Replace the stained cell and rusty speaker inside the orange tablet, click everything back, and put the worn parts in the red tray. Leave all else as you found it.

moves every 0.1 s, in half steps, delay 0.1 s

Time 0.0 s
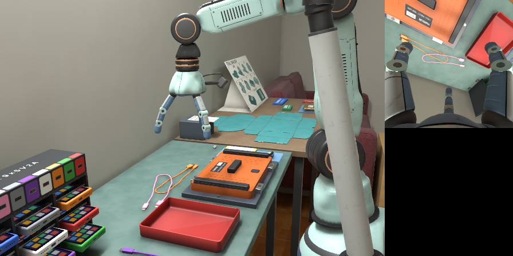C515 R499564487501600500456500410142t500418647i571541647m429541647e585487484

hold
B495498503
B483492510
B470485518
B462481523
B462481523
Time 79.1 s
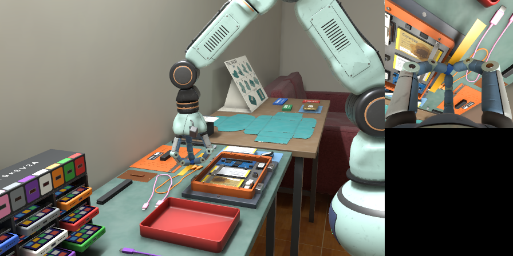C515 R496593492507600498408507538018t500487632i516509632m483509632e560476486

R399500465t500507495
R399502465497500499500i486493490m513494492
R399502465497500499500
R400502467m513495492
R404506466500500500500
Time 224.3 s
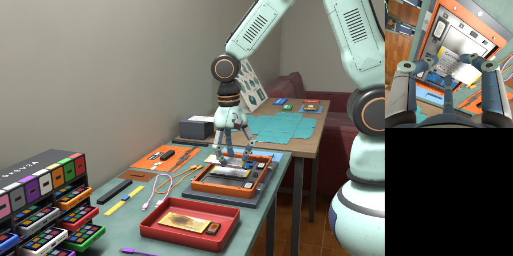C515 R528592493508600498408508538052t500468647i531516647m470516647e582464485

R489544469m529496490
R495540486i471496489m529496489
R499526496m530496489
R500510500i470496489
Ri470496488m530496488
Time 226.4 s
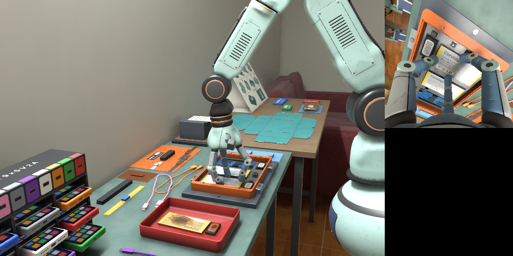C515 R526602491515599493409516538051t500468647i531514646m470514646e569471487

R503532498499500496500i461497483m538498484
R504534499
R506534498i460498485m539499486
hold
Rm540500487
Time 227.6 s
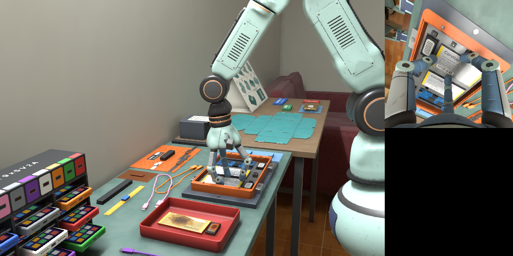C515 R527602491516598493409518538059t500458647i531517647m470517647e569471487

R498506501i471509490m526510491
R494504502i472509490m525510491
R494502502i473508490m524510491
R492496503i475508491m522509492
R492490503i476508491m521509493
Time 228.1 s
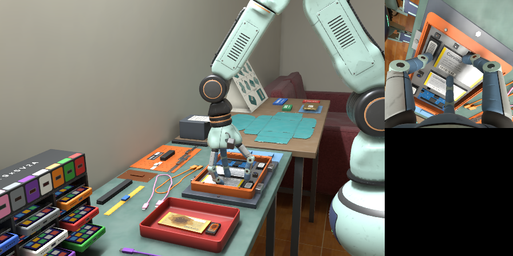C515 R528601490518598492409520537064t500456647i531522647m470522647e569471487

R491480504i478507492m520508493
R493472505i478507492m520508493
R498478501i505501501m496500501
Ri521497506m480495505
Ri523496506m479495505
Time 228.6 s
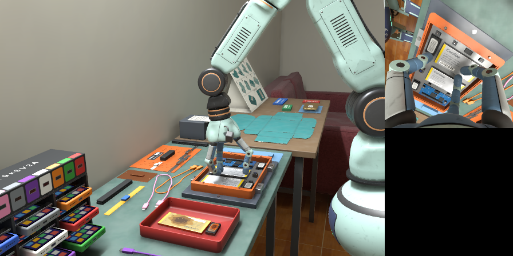C515 R527597491517598492409519537060t500456647i521528643m478528644e572469487

Rm486497503
Ri509496501m491496501
R501496502
R500490500
R500486500
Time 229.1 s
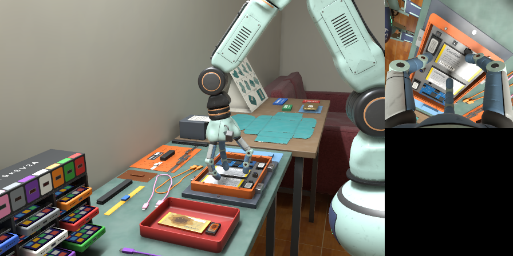C515 R527596491517598492409519537072t500456647i537522646m462522647e573468487

R500486500
R500490500
hold
hold
hold
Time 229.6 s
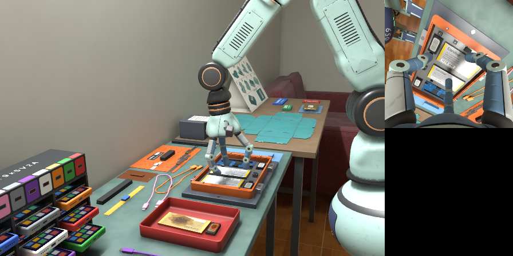C515 R527594491517598493409519537072t500456647i537522646m462522646e575468486

Rt500497501i503501501m498501501
Rt500486503i512507503m488507503
Rt500476502i524513502m477513502
Rt500472500i528516499m472516499
Rt500476497i521512497m479512497
Rt500485497
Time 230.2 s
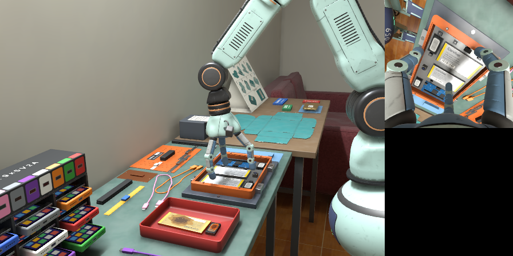C515 R527594491517598492409519537130t500428649i564537649m436537649e575468486

hold
hold
hold
R500494500t500503500i498499500m502499500
R497488502500502500500t500514500i489494500m510494500
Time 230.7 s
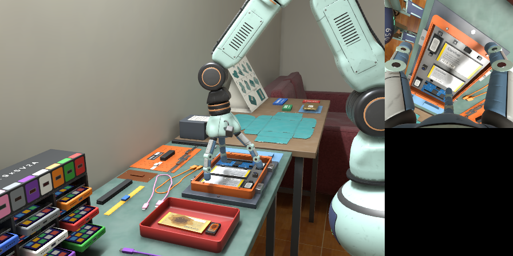C515 R527593491517598492409519537142t500417646i570540647m429541647e575468486

R491486508501506502500m510494500
R482488517503510501500t500510500i491495500m509495500
R473494524503514501500t500506500i491494500m509495500
R466498528503516501500t500505500i490494500m509495500
R464500532504520502500t500505500i490494500m509495500
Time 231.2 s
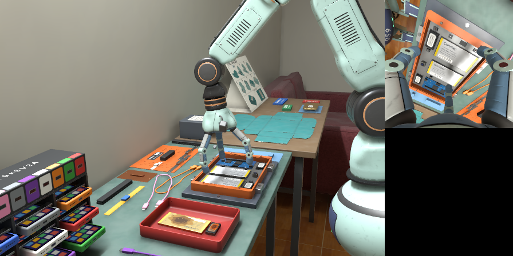C515 R521591496516598493413518547110t500435647i553530647m446531647e573469487

R462500533506520501500t500506500i490495500m509495500
R462500533506520501500t500507500i490494500m510495500
R460500534504520502500t500508500i490494499m510494500
R460500534504520502500t500509500i490494495m510494497
R460500534505520504500t500509500i490494490m510494492
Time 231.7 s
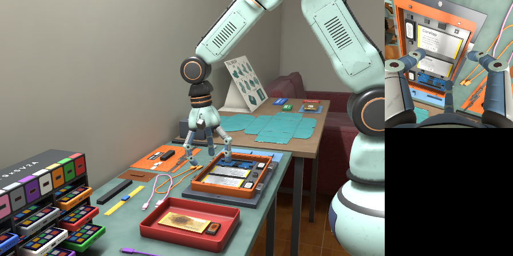C515 R510591505513599494424514563080t500446647i538522645m460523646e567473491

R462500533505522504500t500508500i489494488m510494489
R462500533504522502500t500511495i490495491m510494489
R460500534504520502500t500512491i491495495m510494493
R460500534504520502500t500512489i492495498m509495497
R462500533504520502500t500512491
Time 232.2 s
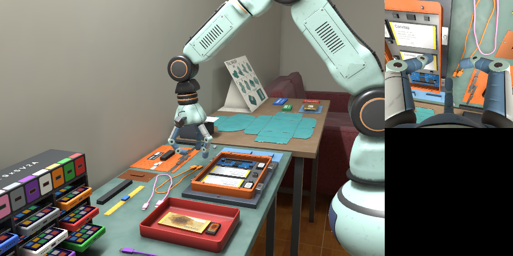C515 R500591514510599495438510577044t500464638i522513633m476514633e561478495

R460500534504520502500t500509495m505497500
R460500534504520502500t500507497
R460500534505522504500t500505499
R462502533503522505500t500504499
R462500533502520503500t500497501i496498499m503498498
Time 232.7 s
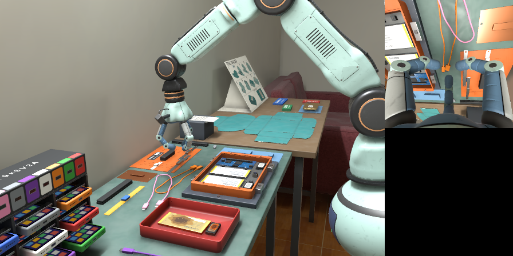C515 R490591523508600497452507588030t500475633i519511632m481511633e554484499

R462500533504520502500t500502500i499500500m500500499
R460500534504520502500
R460500534502520503500i502501501
R460500534502520503500
R464504532502520503500t500501500
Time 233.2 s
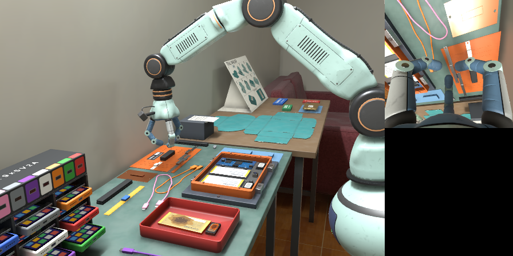C515 R479591532505600498470504595028t500477633i519511632m481511632e548492503

R465508531502520503500
R471514525502516503500
R476522519502512503500
R485528513501508502500
R490530510501504502500
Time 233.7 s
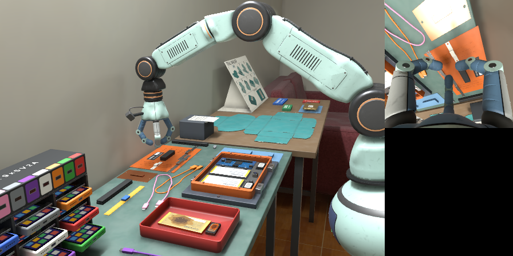C515 R471596539503600499485502599028t500478633i519511633m481511632e543500507

R493532505501502502500
R498534501500502500500
R500532500
R500530500
R500524500
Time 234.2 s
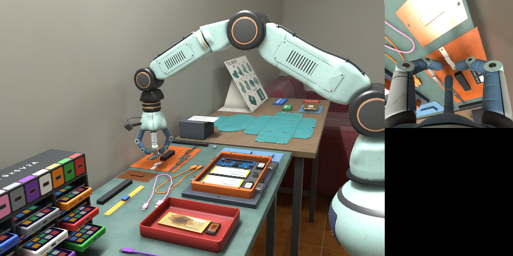C515 R470603540503600499487502599028t500478633i519511633m481511632e540504508

R500516500
hold
R500502500
hold
hold
R500512500500498500500
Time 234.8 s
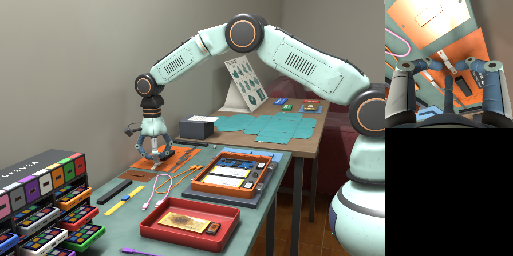C515 R470606540503600499486502599028t500478633i519511633m481511632e540505508

R502522499
R502524499500498500500
R500518500
R500510500
hold
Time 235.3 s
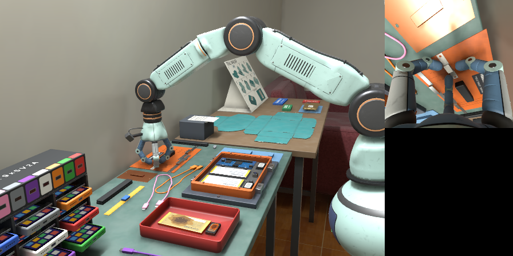C515 R470611539503600499485502599028t500478633i519511633m481511632e539507509

hold
Rt500505500i495497500m504498501
hold
Rt500505500i495497500m504498500
Rt500501500i495497500m501500500
Rt500498500i495497500
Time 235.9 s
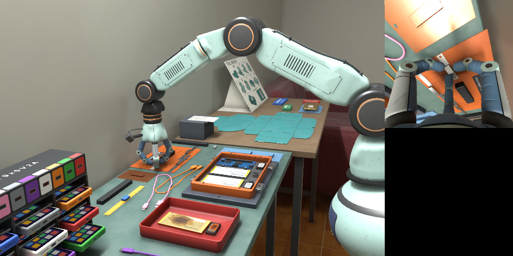C515 R470611539503600499485502599018t500483633i514508633m484510633e539507509

Ri495497500
Ri495497500
Rt500501500i499499499m501499499
Rt500503498i497499497m504497497
hold
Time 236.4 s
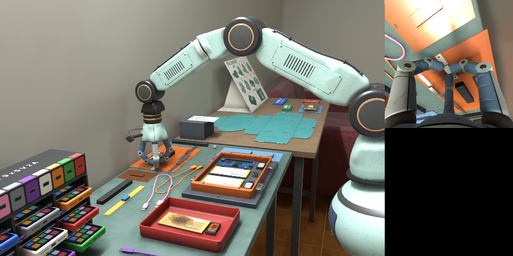C515 R470611539503600499485502599016t500481633i509505633m484509633e539507509

Ri497499498
Rt500503499m504497498
Ri497498498
hold
hold
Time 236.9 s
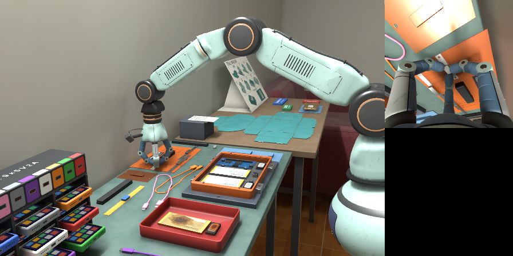C515 R470611539503600499485502599014t500482632i509505632m485509632e539507509

Rm505497497
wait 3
R500498500
R500496500
R500492500t500504498
R500488500t500503498
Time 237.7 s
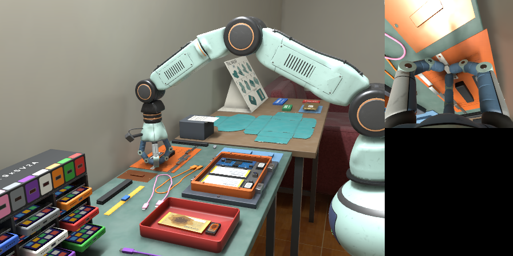C515 R470610539503600499485502599014t500482633i509505632m485509632e539507509

R500484500
R500480500
R500480500
R500482500
R500488500
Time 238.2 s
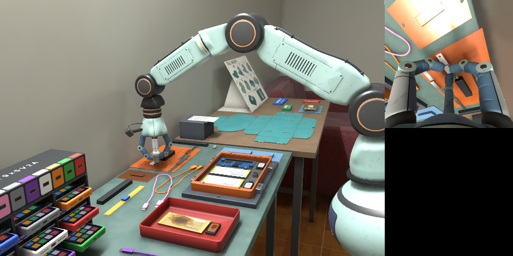C515 R470605539503600499485502599014t500482632i509505632m485509632e540504508

hold
hold
hold
R500484500i498499499
R502466499
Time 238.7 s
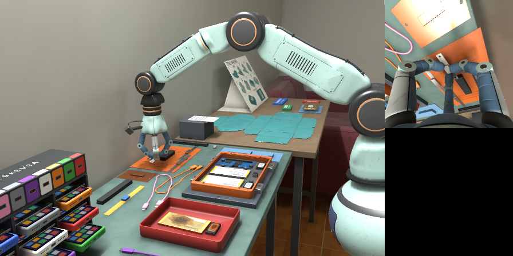C515 R470603539503600499485502599014t500482632i509505632m485509632e541504508

R512448489
R529442475
R553460457501500497500
R571484441
R580496433
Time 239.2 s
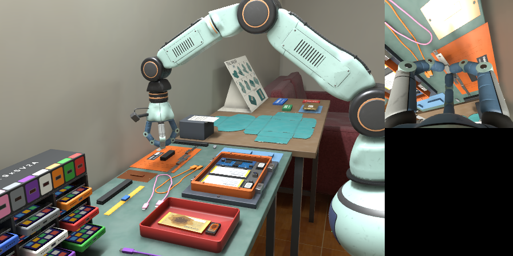C515 R483593529503600499485501599014t500482632i509505632m486509632e550489502

R582498432t500504497i497498498m505497497
R580500433t500505497i496498498m506497496
R581500435498502497500
R581500435m506496496
R581500435i496497497
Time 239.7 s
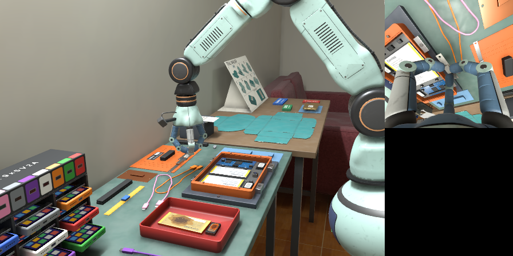C515 R505593511504600499486502599014t500482632i509505632m486510632e565474493

R580500433
R582500432
R580500433498500497500
R580500433
R578504437
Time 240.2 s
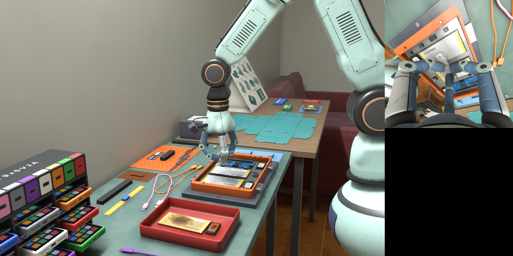C515 R527593493505600499486502599014t500482632i509505632m486509632e580465485

R573508440
R556522454
R534536472499502498500
R515540487t500504498i497498498m505497497
R507534495499500498500t500503498m504497497
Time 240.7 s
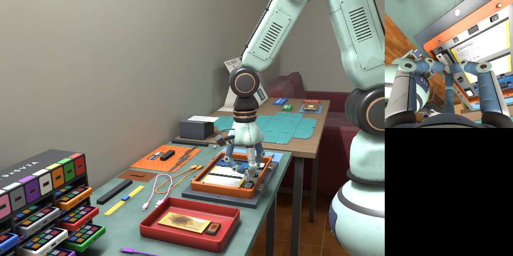C515 R538600484505600498487502599014t500482632i509505632m486510632e583464483

R502520499
hold
R500500500
hold
hold
R500506500500502500500
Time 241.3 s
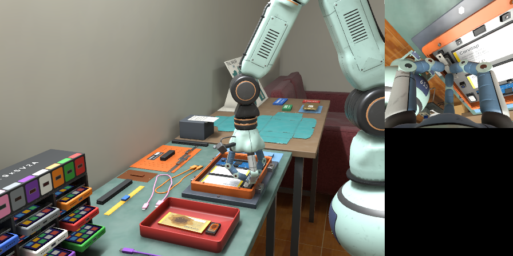C515 R539602484506600498486503599014t500482632i509505632m486509632e581465484

R500510500
R500510500500502500500
R500508500
hold
R500504500
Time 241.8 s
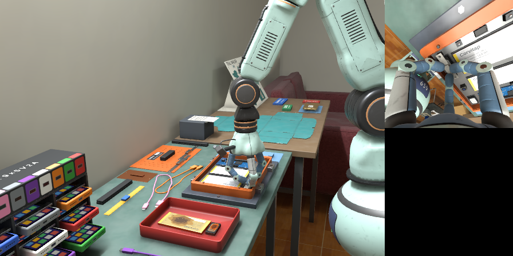C515 R539604484506600498488503599014t500482632i509505632m486509632e579466484

hold
R500504500
Rt500504498i496498498m505497497
Rm506496497
Rt500505498
Ri495498497
Rt500507496i493496495m509494494
R500502500t500514490i483490485m519489484
Rm519489485
Rt500505497i494496496m507496496
R500500500t500499500i501500500m499500500
Rt500496500i503502500m497502500
Rt500494500i505503500m495503500
Rt500496500i510506500m496502500
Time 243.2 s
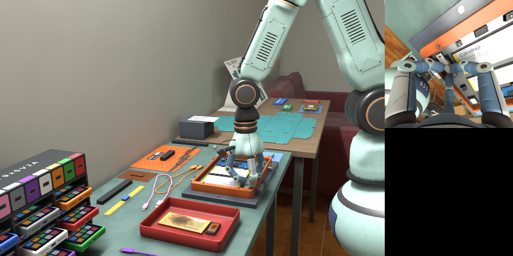C515 R539604484506600498488503599018t500480632i510506632m484510632e578466484

Rt500499501
Rm499499501
Ri502501501
R500494500
R500488500t500506500i496498501m504497500
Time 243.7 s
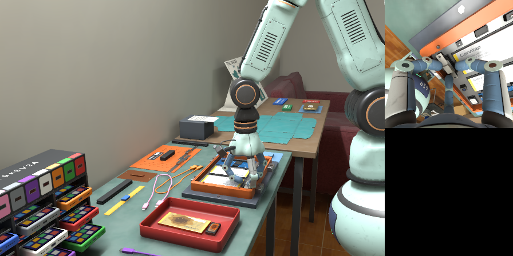C515 R539604484506600498488503599028t500478633i519511632m481511633e579466484

R500490500m505497500
R500496500501500502500i495497500m505497500
R500500500502500503500t500504500i495497500m505497500
R501500497502498503500i495497500m505497500
R501500497501498504500t500504500i495497500m505497500
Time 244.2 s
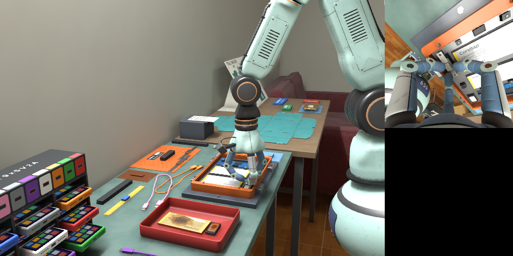C515 R539602484504600499487501599013t500486633i512507633m488507633e581465483

R502500499502498506500t500504500i495497500m505497500
Rt500505499i495497499m505497499
R502500499501500502500t500505500i495497499m505497499
R500502500t500505500i495497500m504498500
R500504500t500505500i496498500
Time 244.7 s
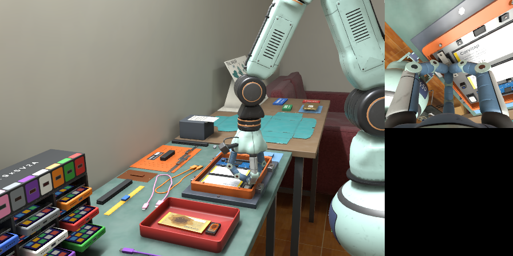C515 R539602483501600500486500599000t500491633i507504633m493503633e582464483

R500508500t500502498i496498497m504498497
R500510500t500503497i495497496m506497496
R500514500t500503497
R500518500
R499524498t500507496i489494493m511495493
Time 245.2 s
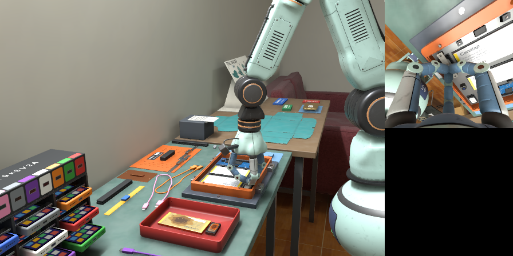C515 R539603484501600500487500599000t500493632i507503633m493503633e581465483

R501530497t500516488i478488480m522488480
R502532499t500523480i471484466m530484466
R502532499t500523480i470483465m530483465
Ri470483466m530483466
hold
hold
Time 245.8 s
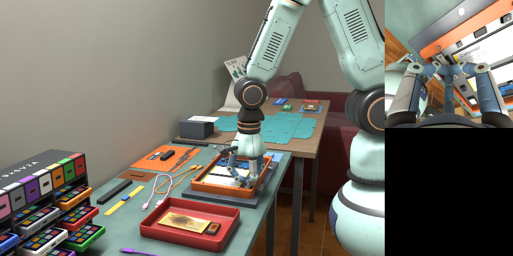C515 R538604483500600501487499599000t500495630i506504630m494504630e580465483

R503516501
R503500501t500522481i471483467m529483467
R503488498t500514487i479487477m521487477
R503480498t500498497i497498493m503498493
R500478500t500485502i512507500m488507500
R498482501t500485503i514508502m486509502
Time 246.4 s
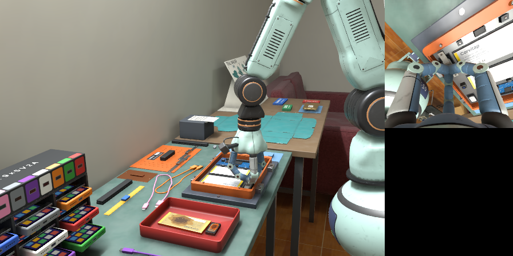C515 R539600483501600500486500599002t500490630i507504630m493504630e584464483

R498490501t500488503
Ri506504501
hold
hold
R499486503500498500500
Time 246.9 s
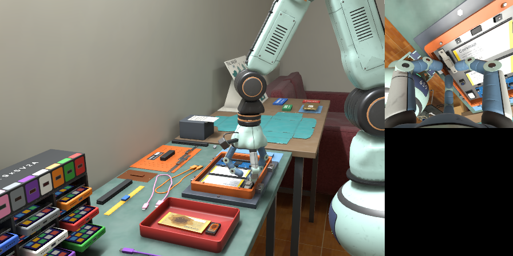C515 R539599483501600500487500599028t500478633i519511632m481511633e585463483

R495472511500496500500
R483474536500488500500
R471484561500480500500
R459494579500474500500
R455498589502468499500
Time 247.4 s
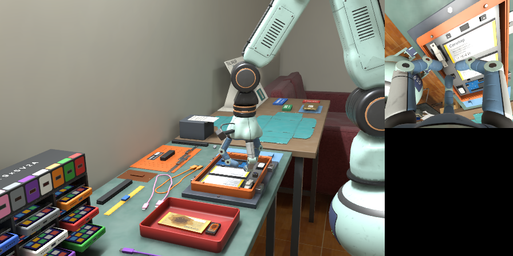C515 R533594495500600500473500596028t500478633i519511632m481511633e586463485

R453500595502466499500
R453500595501468502500
R452500593501468502500
R452500593503466501500
R453500595503466501500
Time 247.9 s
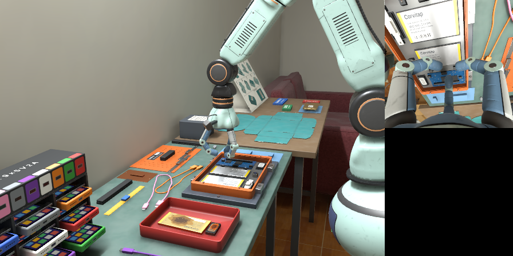C515 R521594518501600499447501585028t500478633i519511632m481511633e574469494

R455500594503468501500
R454500592500468500500
R452500593500468500500
R452502593503468501500
R454500592503468501500
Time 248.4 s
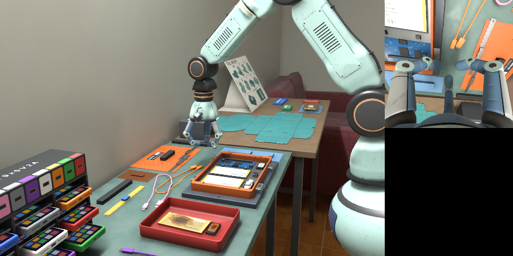C515 R508594544501600499424501565028t500478633i519511632m481511633e564479506

R454500592501468502500
R456504588501468502500
R463514576501474502500
R472526558502480499500
R480540535502488499500
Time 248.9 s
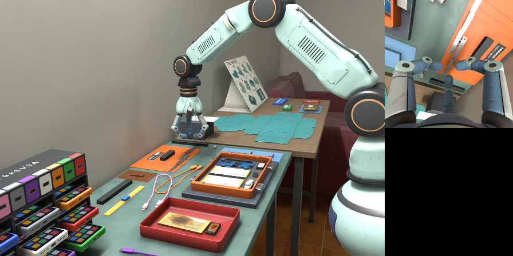C515 R497596566501600499409501542028t500478633i519511632m481511633e555493519

R489548520501494502500
R496546508
R501536502
R502520499
hold
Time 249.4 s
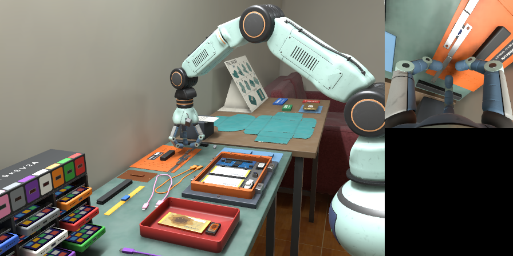C515 R495607570501600500408501538028t500478633i519511632m481511633e552500522

hold
hold
R502510499
R504522499
R503524501
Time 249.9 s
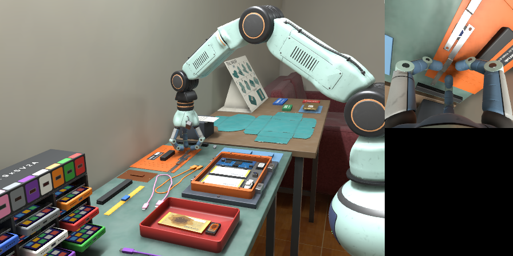C515 R496610570501600500408500538028t500478633i519511632m481511633e552500522

R502518499
R500510500
hold
R500502500t500506500i496498500m504497500
hold
Ri496498500m504498500
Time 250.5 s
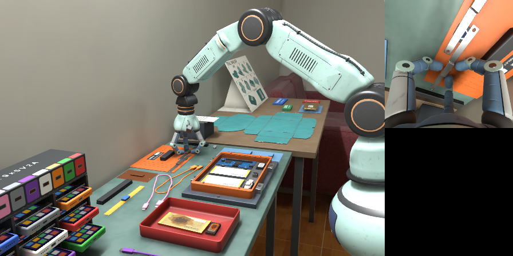C515 R496612570501600500408500538022t500482632i517510632m483509633e551501523

Rt500504500i496497500m504498500
Rt500498500i496497500m500501500
Ri496497500m499500500
Rt500500499i500499500m500499500
Rt500503499i499499499m504497499
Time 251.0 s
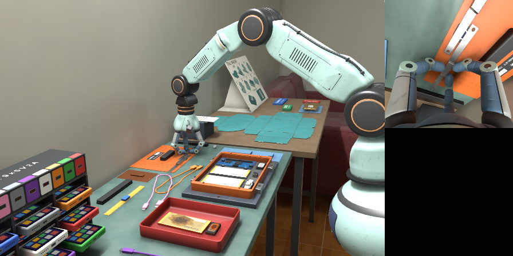C515 R496612570500600500408500538018t500482632i513508633m485509633e551501523

Rt500506498i497498497m506496497
Ri496497497
hold
hold
hold
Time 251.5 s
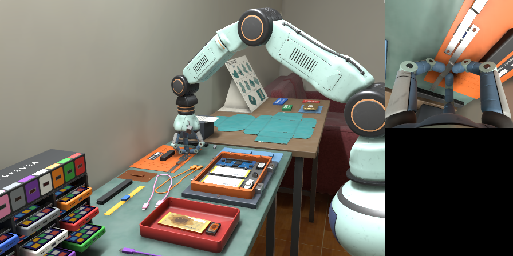C515 R496612570501600500408501538014t500484632i512508631m488508632e551501523

hold
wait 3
R500500500i498496499m502496498
R500496500
R500492500
R500488500
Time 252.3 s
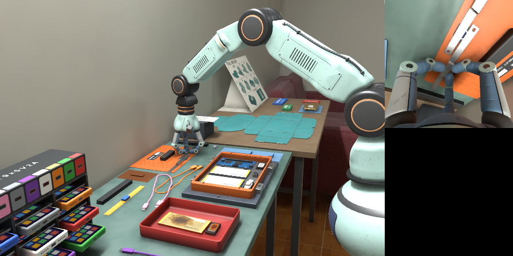C515 R496611570501600500408501538014t500484632i511507632m488508632e551501522

R500484500
R500480500
R500478500
R500480500
R500488500
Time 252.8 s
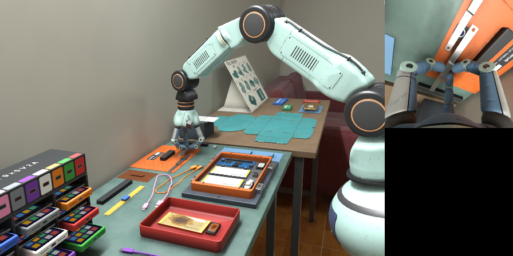C515 R496606570500600500408500538014t500484633i511507632m488508632e553498521

hold
hold
R500484500t500504497i499496498m501496499
R502466496
R506448481
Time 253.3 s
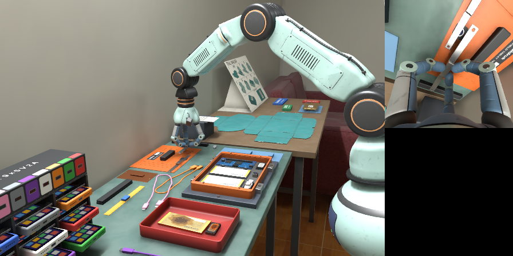C515 R496602570501600500408500538014t500483632i512507632m487507632e554496520

R512442460t500504498i497498497m504498497
R520460430
R528484406497500499500
R532498398496500498500
R533500395
